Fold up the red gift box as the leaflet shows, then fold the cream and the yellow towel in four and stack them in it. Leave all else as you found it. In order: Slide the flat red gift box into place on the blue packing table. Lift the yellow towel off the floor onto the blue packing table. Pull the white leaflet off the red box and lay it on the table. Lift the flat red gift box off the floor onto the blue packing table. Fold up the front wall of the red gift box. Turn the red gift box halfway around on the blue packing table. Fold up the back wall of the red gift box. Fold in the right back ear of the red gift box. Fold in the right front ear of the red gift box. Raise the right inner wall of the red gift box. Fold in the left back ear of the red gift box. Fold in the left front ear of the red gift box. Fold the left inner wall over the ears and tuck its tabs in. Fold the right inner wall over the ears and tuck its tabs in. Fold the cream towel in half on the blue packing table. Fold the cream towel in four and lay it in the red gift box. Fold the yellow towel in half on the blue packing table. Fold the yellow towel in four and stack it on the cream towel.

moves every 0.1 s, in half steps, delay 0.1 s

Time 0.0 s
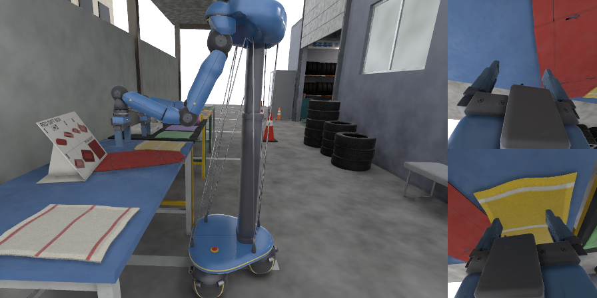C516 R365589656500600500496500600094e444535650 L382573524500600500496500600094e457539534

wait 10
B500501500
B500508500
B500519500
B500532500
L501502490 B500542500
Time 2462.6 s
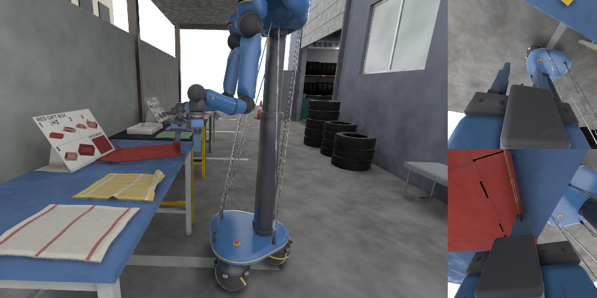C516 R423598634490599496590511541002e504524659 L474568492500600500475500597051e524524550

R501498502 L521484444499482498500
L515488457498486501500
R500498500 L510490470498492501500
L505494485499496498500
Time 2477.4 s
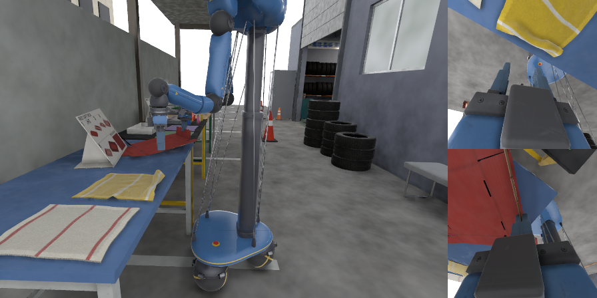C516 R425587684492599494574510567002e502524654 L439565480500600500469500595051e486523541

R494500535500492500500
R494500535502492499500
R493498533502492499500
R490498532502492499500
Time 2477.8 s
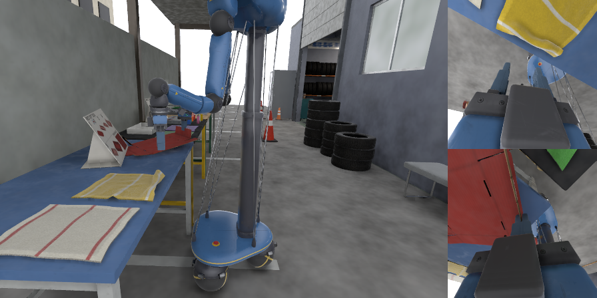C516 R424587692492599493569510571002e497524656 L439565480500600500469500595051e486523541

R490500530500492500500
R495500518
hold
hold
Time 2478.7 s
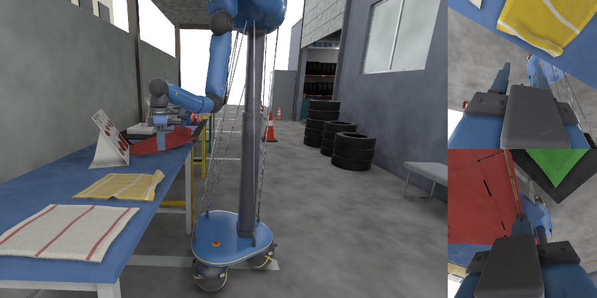C516 R421587699492599492564511576002e491525660 L439565480500600500469500595051e486523541

R487498527502490499500
R488500526500490500500
R487500525500490500500
R484498524500490500500
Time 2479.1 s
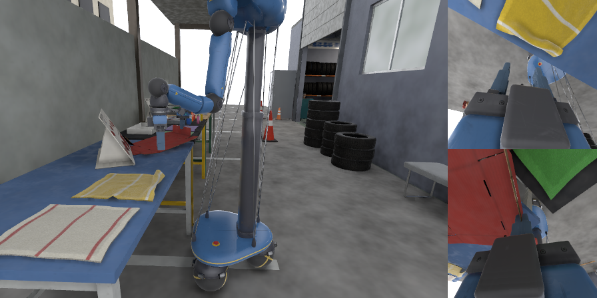C516 R418587705493599492559511580002e487524663 L439565480500600500469500595051e486523541

R483498522502490499500
R483500522502490499500
R484500520500490500500
R483498518500490500500
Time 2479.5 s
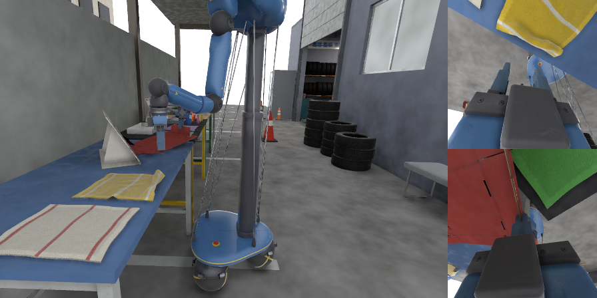C516 R414587710494599492553510584002e481524667 L439565480500600500469500595051e486523541

R482498516500488500500
R482500516500488500500
R481500515500488500500
R481498515500488500500
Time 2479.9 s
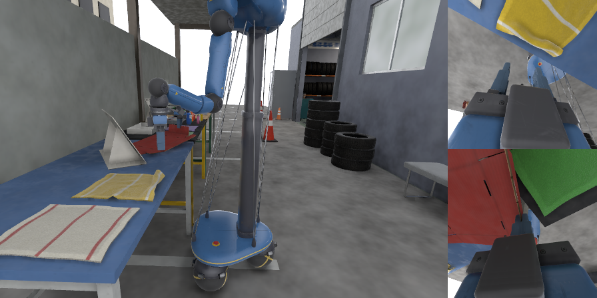C516 R410587714495599491546511588002e476523671 L439565480500600500469500595051e486523541

R480498513500488500500
R479498511502488499500
R479500508502488499500
R479500508500488500500
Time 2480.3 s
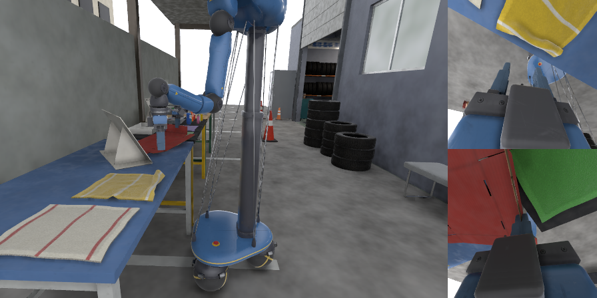C516 R406587717495599491539510591002e471521675 L439565480500600500469500595051e486523541

R478500507500488500500
R478498507500488500500
R479498504500488500500
R476498503500488500500
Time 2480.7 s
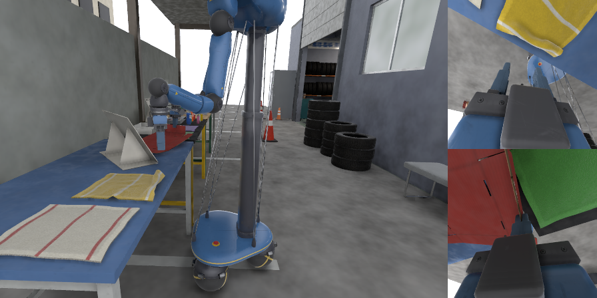C516 R401587718496599490533511594002e468520677 L439565480500600500469500595051e486523541

R477500501500488500500
R477498501500488500500
R476500499502488499500
R475500497500488500500
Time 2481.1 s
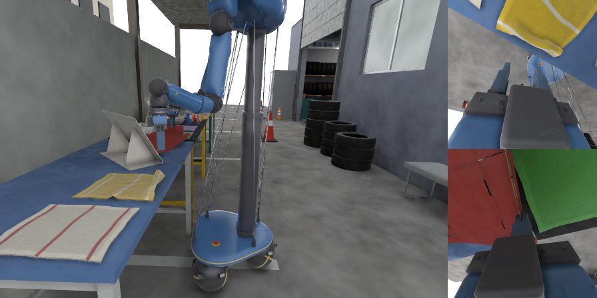C516 R395587719497599490525511596002e462518680 L439565480500600500469500595051e486523541

R476500496500488500500
R475498494500488500500
R476498492500488500500
R475498490500488500500
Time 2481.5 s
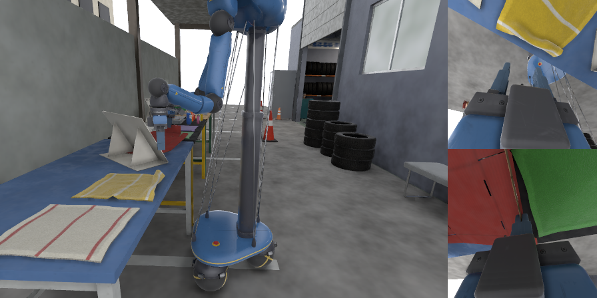C516 R390587718498599489517511598002e457516681 L439565480500600500469500595051e486523541

R475498490500488500500
R474500488500486500500
R474500488500486500500
R473500487500488500500
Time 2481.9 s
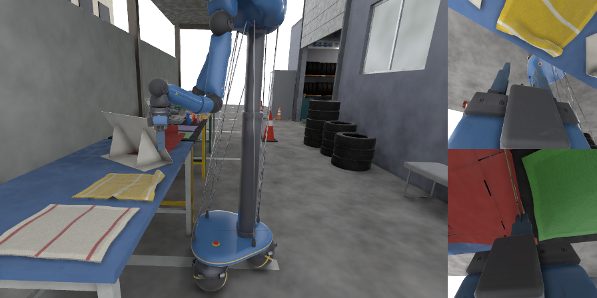C516 R384587715499599489508511599002e452513682 L439565480500600500469500595051e486523541

R473498484503488501500
R474498481503488501500
R473498479500488500500
R473498479500488500500
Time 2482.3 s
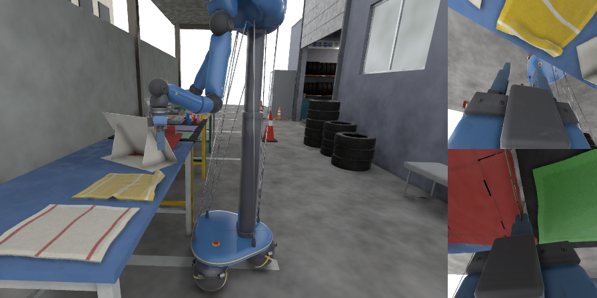C516 R378587712499599490501510599002e447511682 L439565480500600500469500595051e486523541

R474500478500488500500
R476502477500488500500
R485514488500492500500
R494530499
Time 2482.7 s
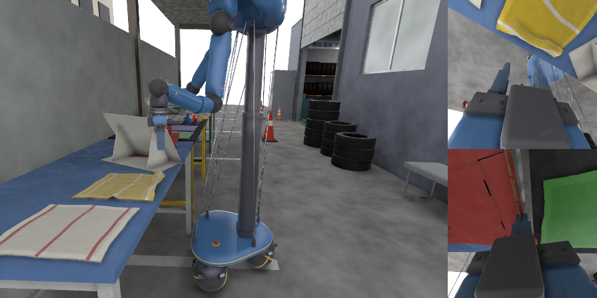C516 R372587707500599490493510599002e442508682 L439565480500600500469500595051e486523541

R500538504
R500538504500498500500
R500536504
R499530503
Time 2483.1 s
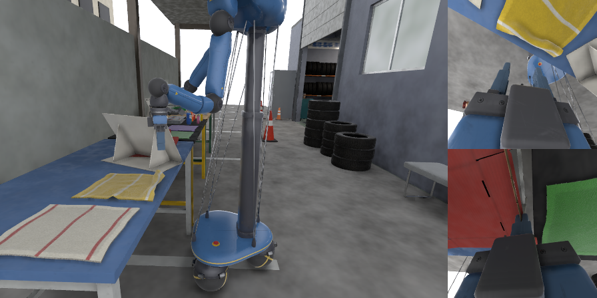C516 R372596707500599489493511599002e437504684 L439565480500600500469500595051e486523541

R501516502
hold
hold
R500500500
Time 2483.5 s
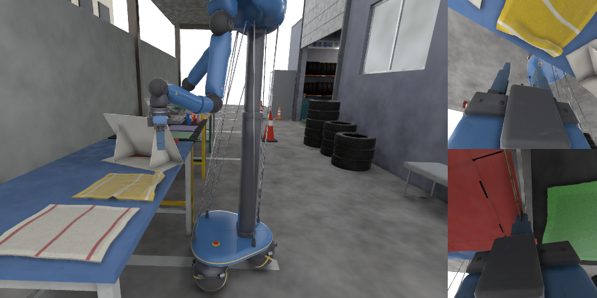C516 R372599708501599489493511599002e436502685 L439565480500600500469500595051e486523541

hold
hold
hold
hold
hold
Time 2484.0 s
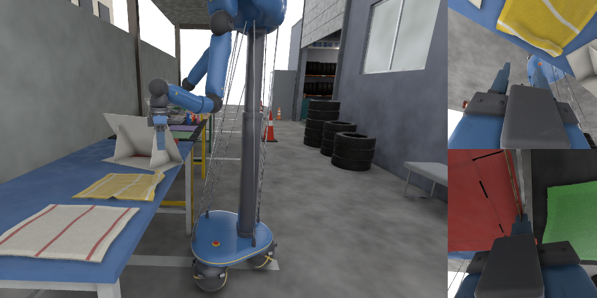C516 R372599708501599489492511599002e435502685 L439565480500600500469500595051e486523541

hold
hold
hold
hold
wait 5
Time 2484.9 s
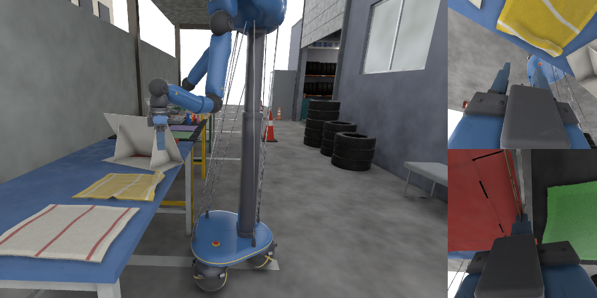C516 R372599708501599489492511599002e435502685 L439565480500600500469500595051e486523541

hold
hold
hold
hold
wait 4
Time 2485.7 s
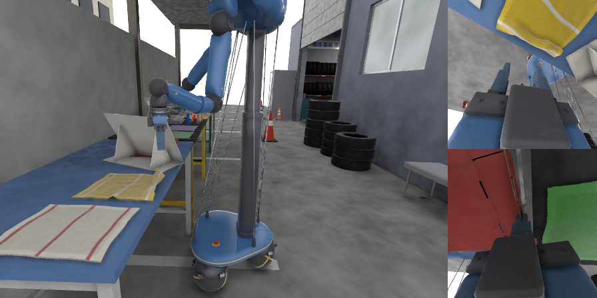C516 R372599708501599489492511599002e435502685 L439565480500600500469500595051e486523541

hold
hold
hold
hold
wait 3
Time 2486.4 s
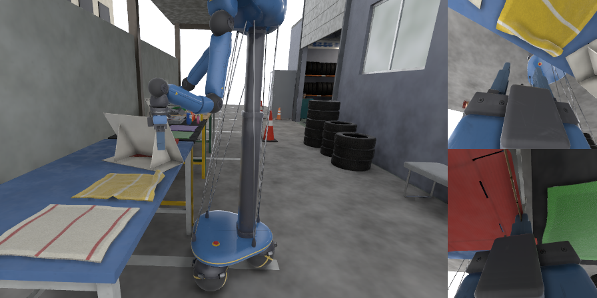C516 R372599708501599489492511599002e435502685 L439565480500600500469500595051e486523541

hold
hold
hold
hold
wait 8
